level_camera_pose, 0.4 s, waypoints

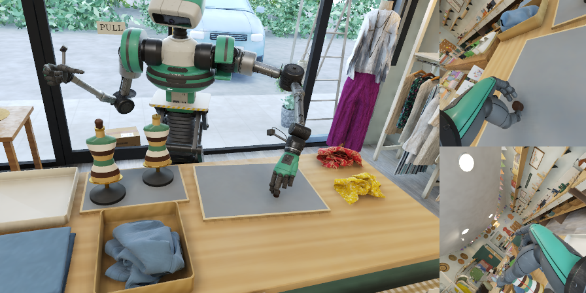R -529 321 1078, 79 -17 -59, -61 -22 -76, 72, tips 15 -12 123, 15 105 124, 6 44 75, -10 40 66, -22 39 59. L 259 651 907, 0 100 -1, 49 1 87, 29, tips 16 -27 124, 24 -71 125, 6 -70 125, -10 -40 65, -21 -40 58. Base. Camera 697, 3 48 88, 100 -7 0
R368580519579483441439478424072t500500500i500500500m500500500r500500500l500500500 L565663477500600499549501587029t500500500i500500500m500500500r500500500l500500500 B500500500

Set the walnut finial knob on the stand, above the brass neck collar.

R368580519579483442439478424072i500500501l500500501 L565667477500600499549501587036t499506501i500498500m500498500r500500502l501500501
